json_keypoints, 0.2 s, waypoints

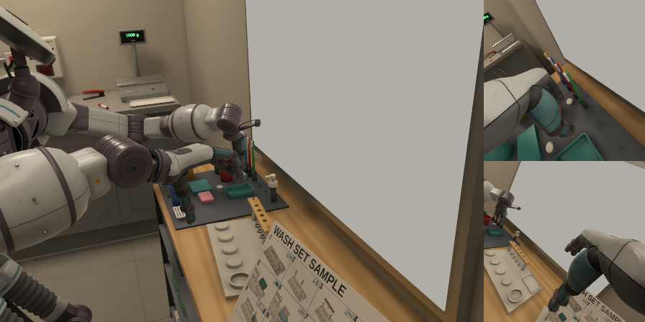R 568 -373 349, 39 25 -88, 75 46 47, 119, tips 21 -14 152, 30 130 154, 6 130 155. L 769 401 106, 10 -1 -100, -10 -100 0, 41, tips 21 -15 153, 21 -97 154, 9 -54 93. Base. Camera 488 -1261 762, 16 92 -36, 98 -19 -5
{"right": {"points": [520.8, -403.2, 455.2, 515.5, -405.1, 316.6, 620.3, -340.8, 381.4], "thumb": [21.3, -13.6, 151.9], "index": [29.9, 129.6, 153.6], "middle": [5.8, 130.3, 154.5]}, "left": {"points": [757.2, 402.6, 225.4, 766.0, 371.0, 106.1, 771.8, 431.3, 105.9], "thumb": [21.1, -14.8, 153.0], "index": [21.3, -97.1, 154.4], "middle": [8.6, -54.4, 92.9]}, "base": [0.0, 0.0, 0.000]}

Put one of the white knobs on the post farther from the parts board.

{"right": {"points": [521.0, -403.3, 454.9, 515.6, -405.2, 316.3, 620.4, -340.8, 381.1], "thumb": [21.2, -13.5, 151.9], "index": [30.0, 129.5, 153.6], "middle": [5.7, 130.2, 154.5]}, "left": {"points": [754.9, 437.8, 218.1, 768.5, 414.8, 98.7, 766.0, 462.0, 98.8], "thumb": [21.1, -25.3, 153.0], "index": [21.8, -90.1, 154.3], "middle": [8.6, -54.4, 93.0]}}
